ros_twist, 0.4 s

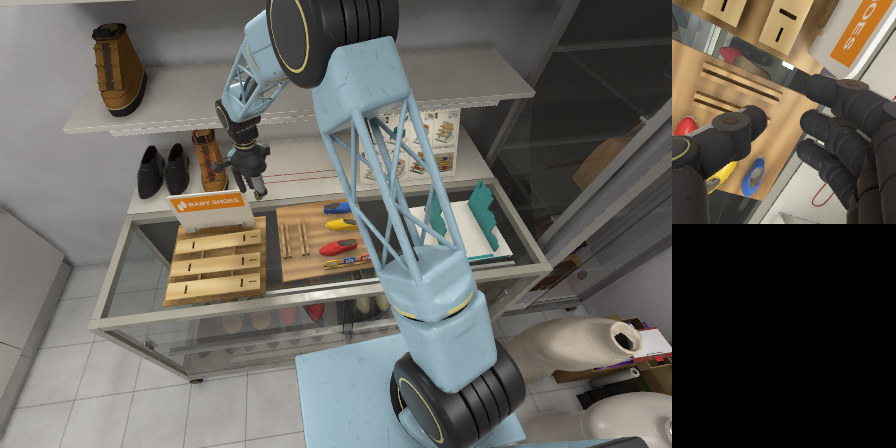R 720 301 1155, 5 6 -100, 93 35 6, 26, tips 0 -26 176, 30 24 178, 0 24 178, -30 23 178. Base. Head -12 53. Camera 12 189 1870, 59 -12 -80, -20 -98 0

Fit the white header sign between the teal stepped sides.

twist: {linear: {x: 0.056, y: 0.234, z: 0.015}, angular: {x: 0.02, y: 0.02, z: -0.44}}
gripper: {position: 0.026}
thumb: {thumb_x: 0.000, thumb_y: 0.000, thumb_z: 0.000}
index: {index_x: 0.000, index_y: 0.000, index_z: 0.000}
middle: {middle_x: 0.000, middle_y: 0.000, middle_z: 0.000}
ring: {ring_x: 0.000, ring_y: 0.000, ring_z: 0.000}
cmd_vel: {linear: {x: 0.000, y: 0.000}, angular: {z: 0.000}}
head: {pan: 0.00, tilt: 0.00}
